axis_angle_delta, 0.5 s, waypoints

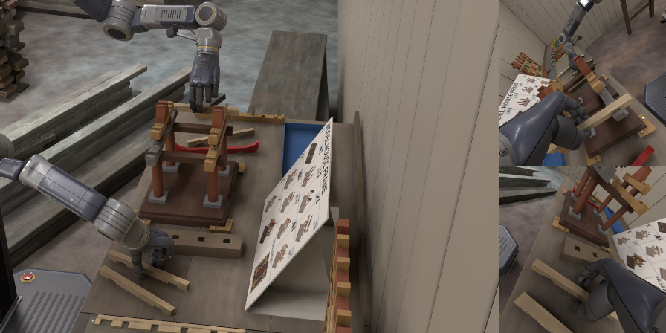R 490 -329 15, 0 0 -100, 39 92 0, 35, tips 14 22 124, 24 72 125, 6 72 125, -10 41 64, -22 39 58. L 521 124 197, 0 0 -100, -1 100 0, 9, tips 15 -34 124, 24 -58 125, 6 -59 125, -10 -40 63, -21 -39 56. Base. Camera 821 -1496 1026, -8 85 -52, 99 12 3

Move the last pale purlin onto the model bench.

right position: -0.1 0.2 5.3; rotation: 0.01 0.01 -1.00 3.0; gripper: 3.5; thumb: 0.0 0.0 0.0; index: 0.0 0.0 0.0; middle: 0.0 0.0 0.0; ring: 0.0 0.0 0.0; little: 0.1 0.0 0.2
left position: -0.2 0.9 3.4; rotation: 0.02 0.03 1.00 2.0; gripper: 0.0; thumb: 0.1 -1.5 -0.5; index: -0.1 0.8 -0.2; middle: 0.0 0.8 -0.3; ring: 0.0 -0.1 -0.5; little: 0.0 -0.1 -0.4
base: 0.0 0.0 0.0
